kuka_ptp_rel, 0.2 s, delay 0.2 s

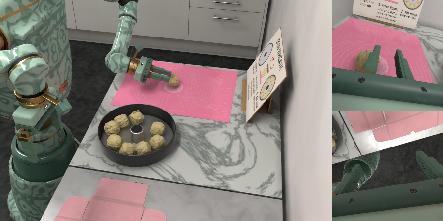R joints 16 115 -4 122 144 -99 58, 342 -418 308, 0 0 -100, 0 -100 0, 110. L joints 63 49 -117 118 -5 -106 -26, 468 243 69, 97 9 -21, 9 -100 0, 30. Torso joints 333. Base. Camera 794 -999 964, -20 74 -64, 97 26 0

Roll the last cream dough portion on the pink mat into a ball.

R: PTP_REL {A1 0.10, A2 -0.18, A3 -0.22, A4 -0.22, A5 -0.08, A6 -0.09, A7 -0.21}
L: PTP_REL {A1 -0.84, A2 0.09, A3 -0.61, A4 -2.98, A5 -2.19, A6 2.07, A7 1.54}
